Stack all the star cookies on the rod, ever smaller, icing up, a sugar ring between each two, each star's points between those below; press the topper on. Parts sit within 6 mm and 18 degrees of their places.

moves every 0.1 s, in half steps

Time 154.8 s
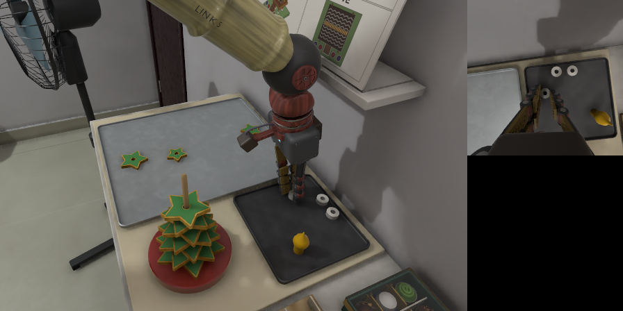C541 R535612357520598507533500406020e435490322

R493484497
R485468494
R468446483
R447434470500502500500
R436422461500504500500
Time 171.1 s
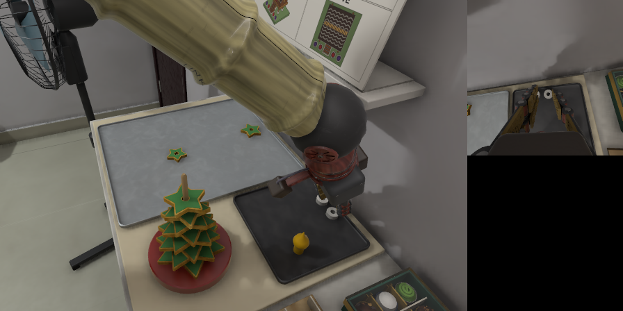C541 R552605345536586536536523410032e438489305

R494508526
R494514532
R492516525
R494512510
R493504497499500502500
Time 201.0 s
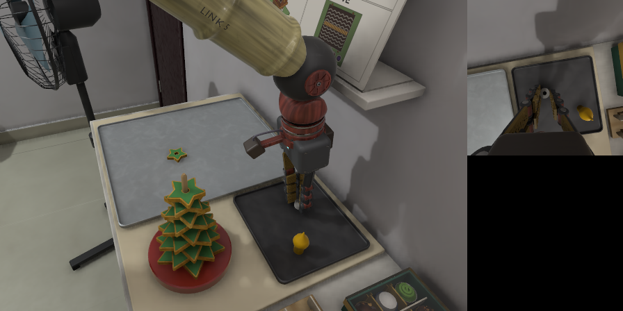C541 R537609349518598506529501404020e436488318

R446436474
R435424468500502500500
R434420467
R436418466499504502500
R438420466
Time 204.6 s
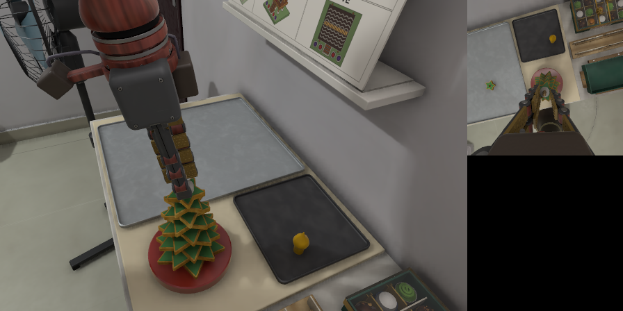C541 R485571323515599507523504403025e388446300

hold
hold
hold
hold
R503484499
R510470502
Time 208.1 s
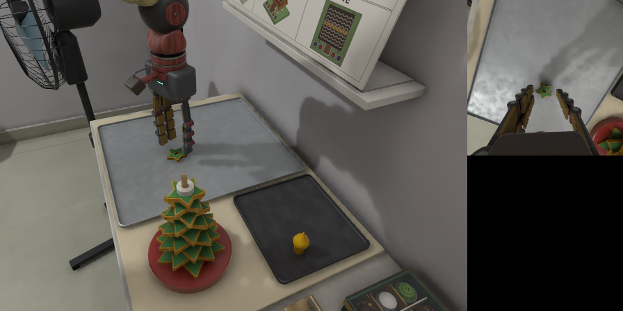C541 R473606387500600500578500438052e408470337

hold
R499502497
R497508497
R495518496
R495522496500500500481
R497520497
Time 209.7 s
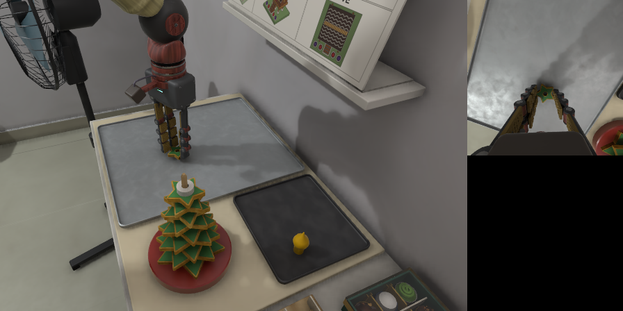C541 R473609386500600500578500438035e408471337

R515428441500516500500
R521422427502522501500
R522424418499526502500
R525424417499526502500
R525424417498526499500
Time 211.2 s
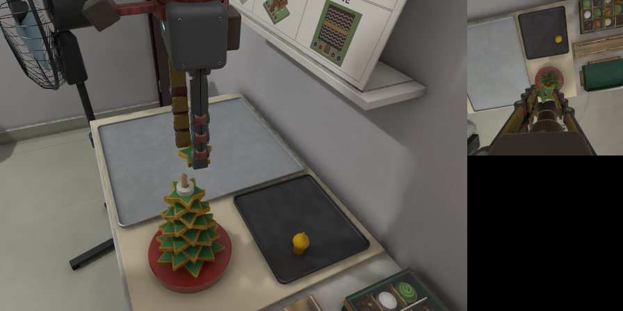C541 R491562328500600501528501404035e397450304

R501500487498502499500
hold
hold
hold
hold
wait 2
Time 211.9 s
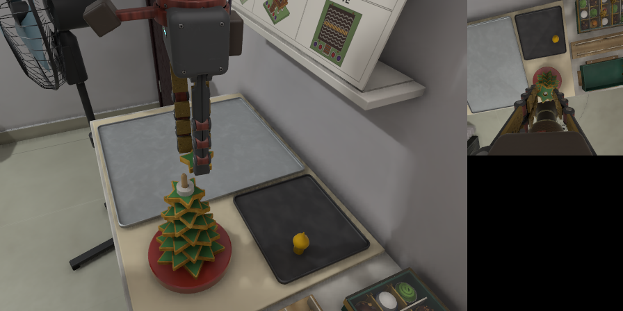C541 R491562327500600500527500404035e397450303

hold
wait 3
R488498493
R479500487499500502500
R476502484
R478504485497500501500
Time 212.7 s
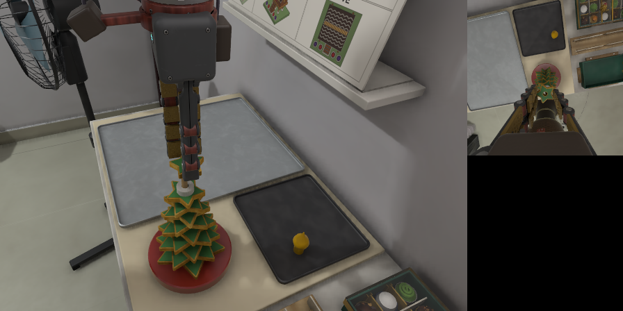C541 R487563324499600500527500404035e396449303

R487510490497500501500
R493514497
R496520499
R498520499500500500514
R496520499
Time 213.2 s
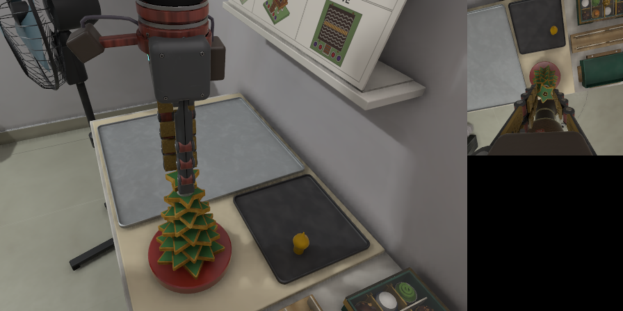C541 R487568323499600499527499404035e396450303

R498514499
R496506499
R498500499
hold
hold
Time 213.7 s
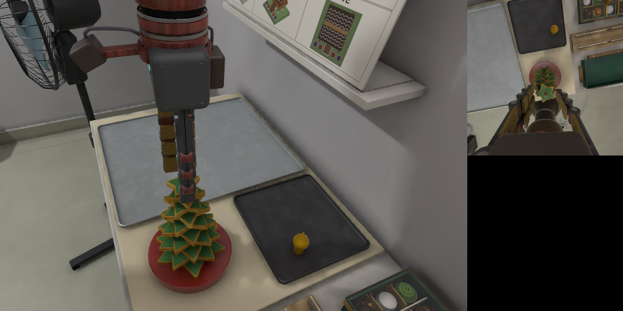C541 R486570323499600499527499404049e397450303

hold
hold
R500484500
R506474500
R531470508
R557480514500502500497
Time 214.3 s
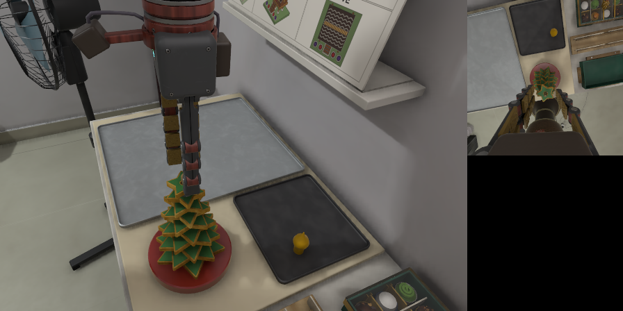C541 R489566324499600499527499404049e398450303

R578506514
R587534509500504500500
R584554501501506498500
R577562497501506496500
R571568494501506496500
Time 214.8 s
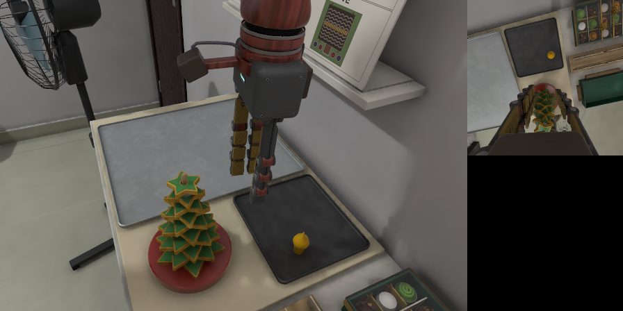C541 R510574327498600499524499403046e418464307

R573568495501506496500
R573568495501506496500
R568564497501506496500
R553550498
R536534497
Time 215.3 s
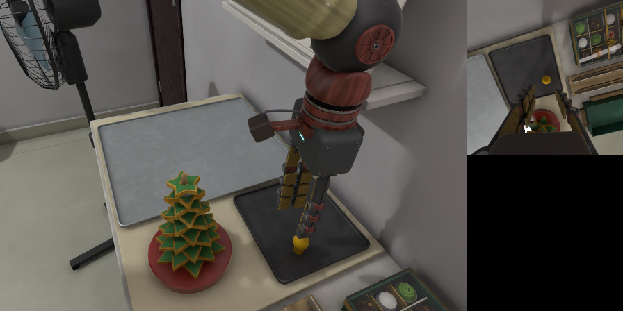C541 R529592326499600500519500402046e435482308

R519518497
R510508497
R504500500501502498500
R500500500
hold
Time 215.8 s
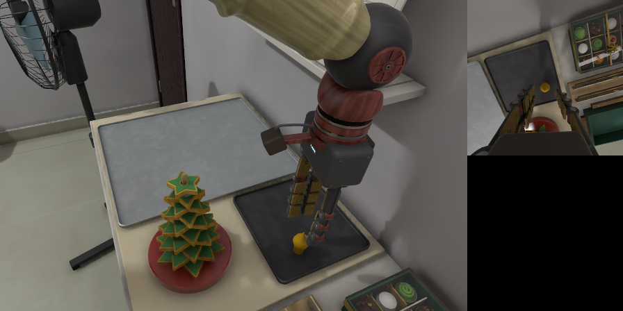C541 R534596325500600500518500402046e438486308

R498498499
hold
hold
R497506501
R497514501
R496526500
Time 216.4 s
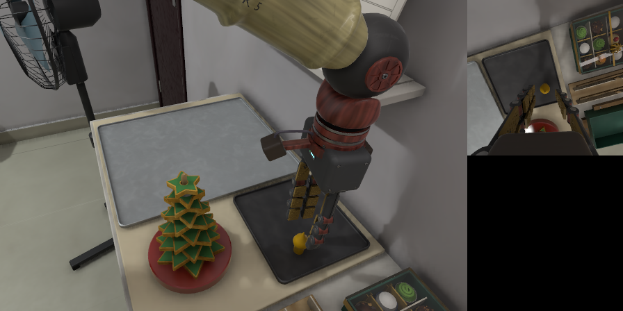C541 R534599325500600500518500402046e438487308

R496530500
R496534500
R497532501500500500468
R497526501
R498518499
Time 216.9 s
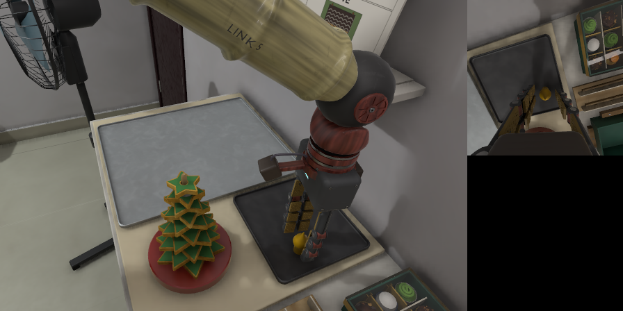C541 R534608326499600500518500402045e441491308

R498506499
hold
hold
hold
hold
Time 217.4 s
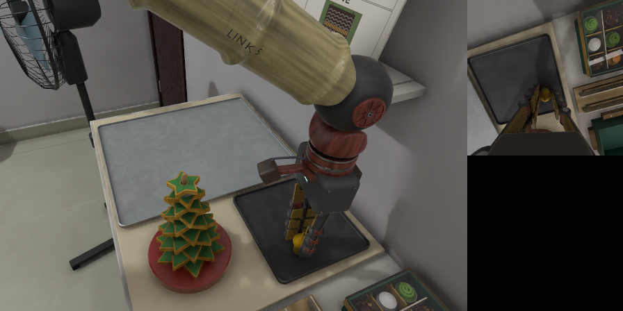C541 R534609326500600500518500402025e441492308

hold
R496480500
R492462499
R475436498501498498500
R455420499500498500500
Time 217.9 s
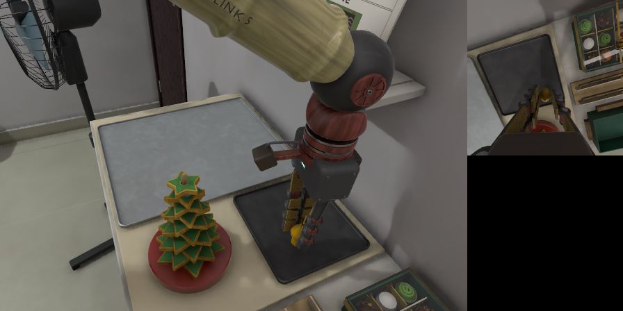C541 R531600325501600501519501402025e437486308

R440406499
R434406499499498502500
R433408501
R434410499499498502500
R434410499499498502500
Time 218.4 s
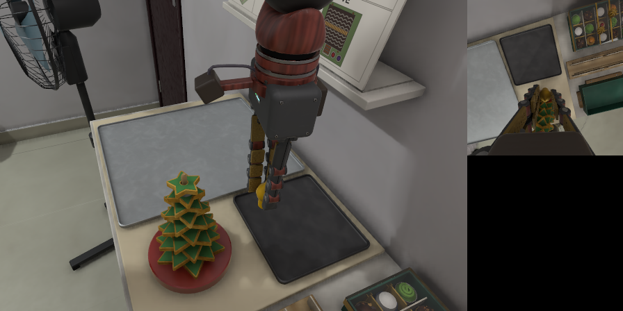C541 R513576325501600500520500402025e420465306

R431408500499496502500
R429412499
R427424499
R432454498
R442482498500498504500
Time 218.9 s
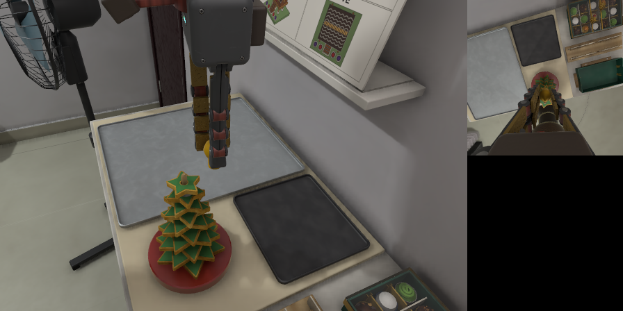C541 R495558325501600500522500402025e400451303

R460498499
R477502499
R487502499500500500500
R494498500
hold
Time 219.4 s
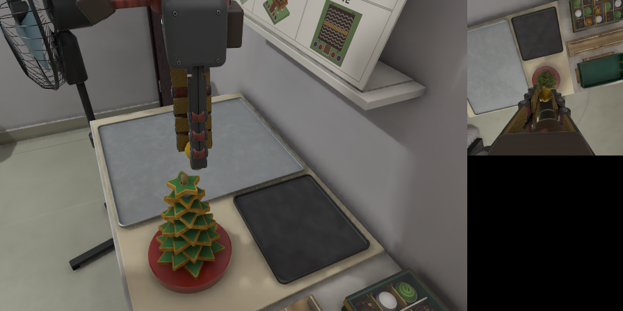C541 R491559325500600500523500403025e396449303

R496496499
hold
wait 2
R491498496
R486498492
R480502490
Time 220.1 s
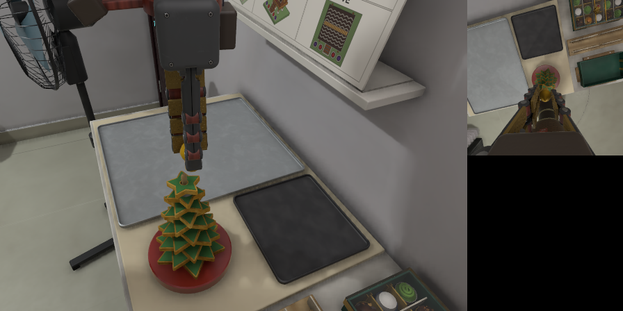C541 R489559324500600500523500403025e395449302

R480504490
R485508494
R494510498
R498512499
R498514499
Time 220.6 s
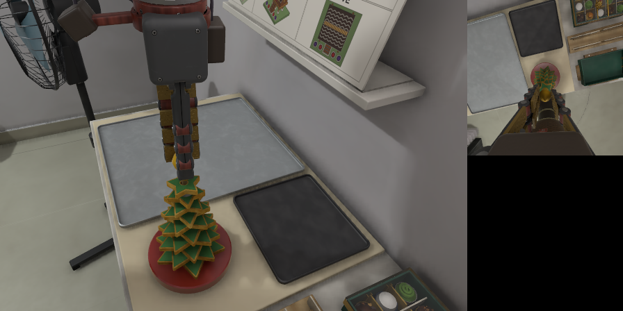C541 R487563323500600500523500403025e394448302

R496512499
R496510499
hold
hold
R499508497
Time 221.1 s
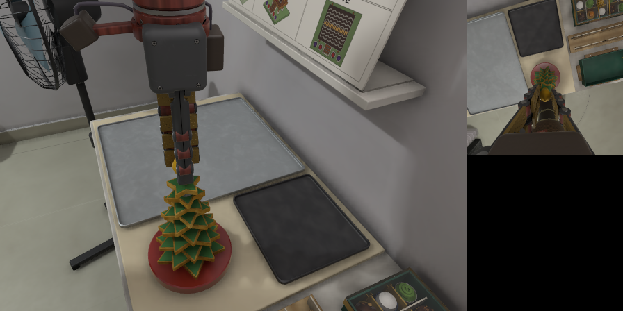C541 R487564323500600500523500403025e394449302

R499516497
R499524497
R498530499
hold
hold
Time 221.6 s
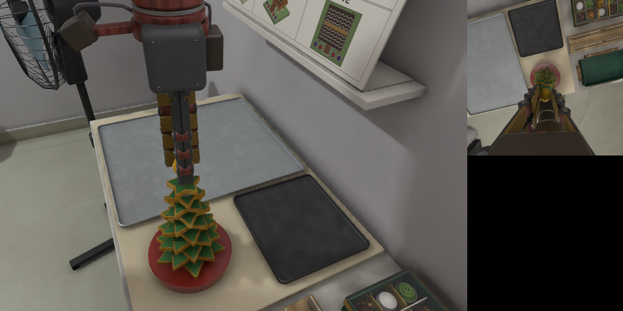C541 R487565323501600500523500403025e396449302

R499520497
R497508497
R496500499
R496494499
R496492499
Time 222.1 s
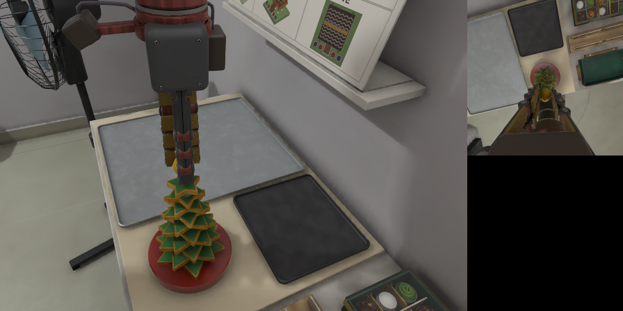C541 R487564323500600500523500403025e395449302

hold
hold
hold
hold
hold
R499488497
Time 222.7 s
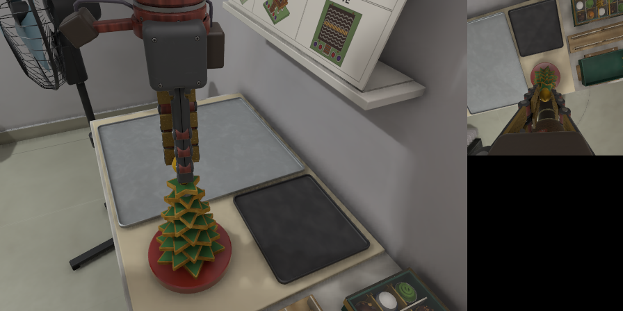C541 R487564323500600500523500403025e394449302

R498482499
R498492499
R496508499
R498516499
R498516499
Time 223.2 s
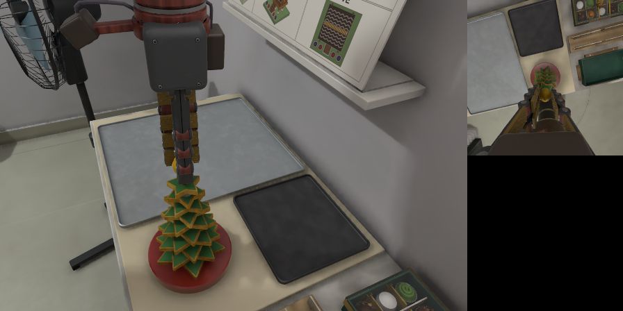C541 R487564323500600500523500403025e394449302

R498518499
R496524499
R499530497
R499536497
R498538499
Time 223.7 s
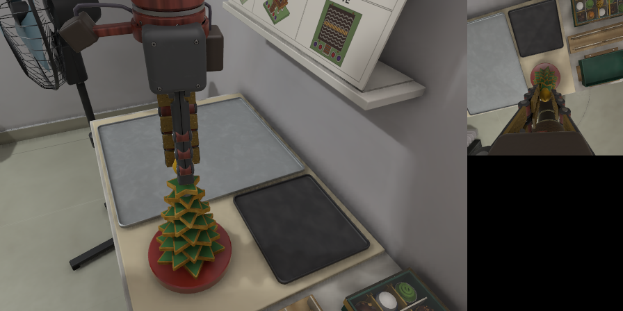C541 R487565323501600500523500403025e396449302

hold
R498536499
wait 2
R498524499
R498512499
R498504499
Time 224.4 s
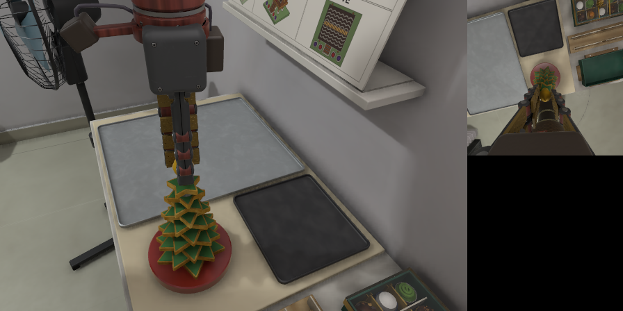C541 R487565323500600500523500403025e395449302

R498496499
R496494499
R496492499
hold
hold
hold
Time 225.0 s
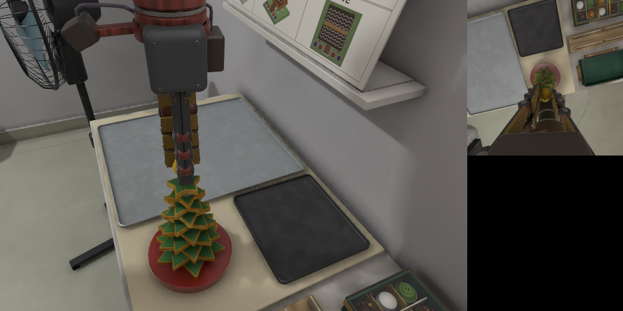C541 R487565323500600500523500403025e394449302

R498492499500500500521
hold
hold
hold
hold
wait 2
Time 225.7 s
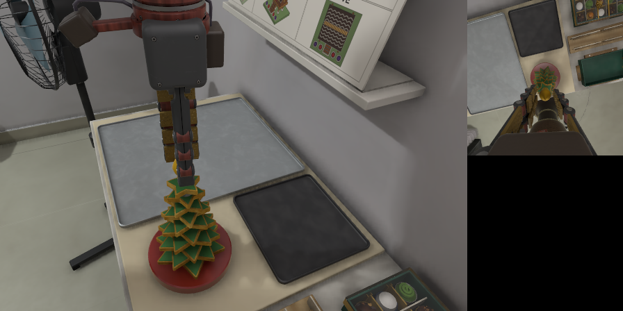C541 R487564323500600500523500403041e394449302

hold
hold
hold
R496490499
R496476499
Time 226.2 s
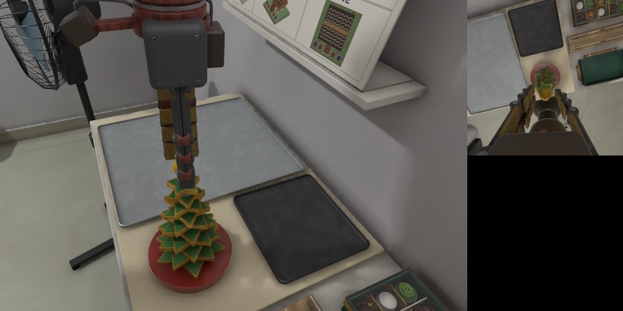C541 R487563323500600500523500403046e394449302

R495454496
R490428494
R478416489
R462416482
R456434480
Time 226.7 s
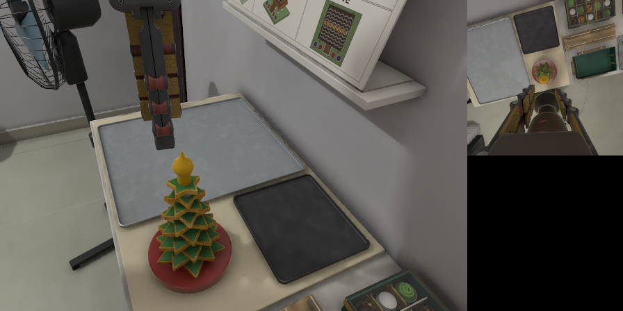C541 R481544321501600500523500403046e384443299

R466456484
R480478490
R495492496
hold
hold
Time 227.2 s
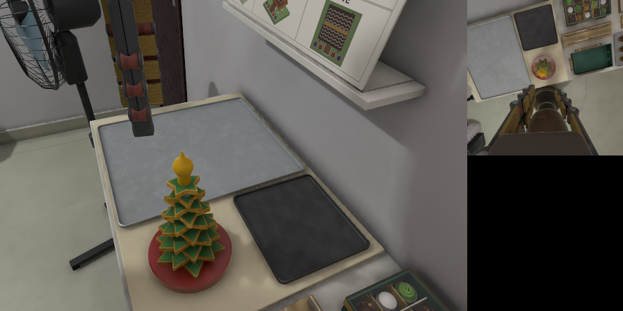C541 R478541319500600500523500403046e379441298

hold
hold
R496496499
R496496499
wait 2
Re507498503
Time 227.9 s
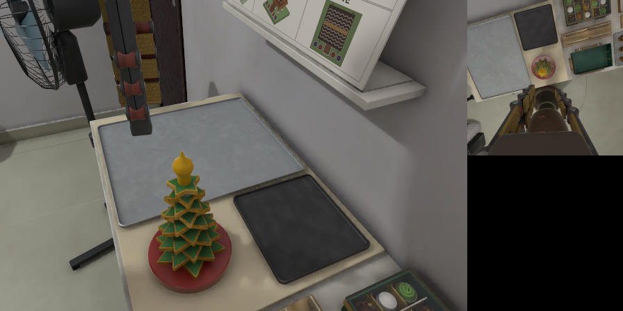C541 R478540319500600500523500403046e379441298

hold
hold
hold
hold
hold
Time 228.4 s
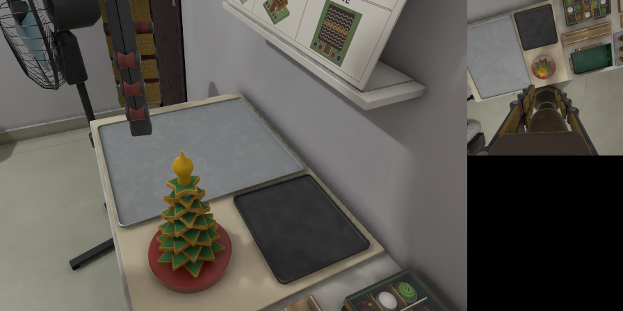C541 R478540319500600500523500403046e379441298

hold
hold
hold
hold
hold
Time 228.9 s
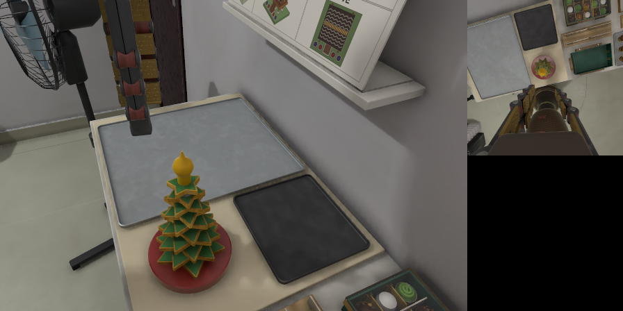C541 R478540319500600500523500403046e379441298

done
